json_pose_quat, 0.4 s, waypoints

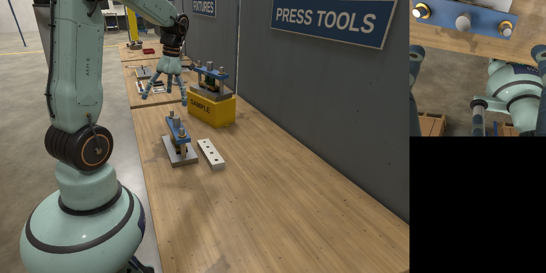R 266 271 280, -21 0 -98, -32 -94 7, 142, tips 0 -82 147, 71 41 146, -71 41 147. Base. Camera 124 -617 608, 27 83 -50, 95 -32 -2
{"arm": {"position": [0.266, 0.271, 0.280], "rotation": [0.016, 0.981, -0.167, -0.102], "gripper": 0.142, "thumb": [0.000, -0.082, 0.147], "index": [0.071, 0.041, 0.146], "middle": [-0.071, 0.041, 0.147]}, "base": [0.000, 0.000, 0.000]}

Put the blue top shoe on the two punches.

{"arm": {"position": [0.248, 0.253, 0.291], "rotation": [0.020, 0.980, -0.167, -0.105]}}
